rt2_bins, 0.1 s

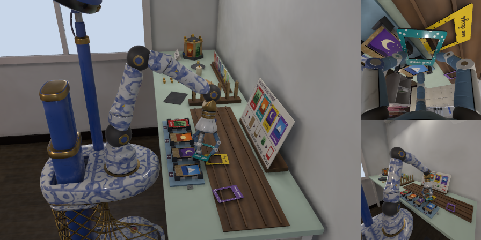R 423 -45 70, -16 -27 -95, 48 -86 16, 61, tips 0 -41 146, 34 24 146, -28 16 145. Base. Camera 207 -1128 895, 9 85 -52, 99 -11 0

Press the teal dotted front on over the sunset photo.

0 116 149 128 128 128 97 172 128 128 128 128 128 128 128 128 128 128 128 128
